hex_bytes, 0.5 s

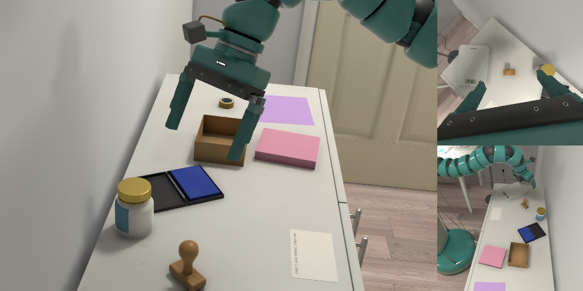R 6 402 719, -30 89 -33, -77 -2 64, 108. Camera 644, 4 50 87, 100 -7 0

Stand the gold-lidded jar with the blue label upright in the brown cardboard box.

5C4C12A3C616A5EAD5333
